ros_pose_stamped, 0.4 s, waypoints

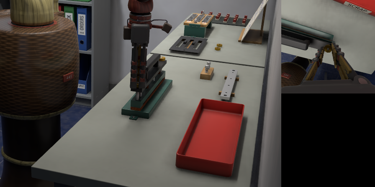R 578 -139 119, 0 0 -100, 54 -84 0, 28. Base. Camera 1203 -1257 574, -45 82 -36, 87 49 5
pose: {position: {x: 0.5776, y: -0.1389, z: 0.1188}, orientation: {x: 0.959, y: 0.283, z: 0.000, w: 0.002}}
gripper: {position: 0.0275}
base: {forward: 0.0000, left: 0.0000, turn_left: 0.000}

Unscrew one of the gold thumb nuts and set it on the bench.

pose: {position: {x: 0.5792, y: -0.1392, z: 0.1192}, orientation: {x: 0.712, y: 0.702, z: 0.001, w: 0.002}}
gripper: {position: 0.0175}
base: {forward: 0.0000, left: -0.0001, turn_left: 0.000}
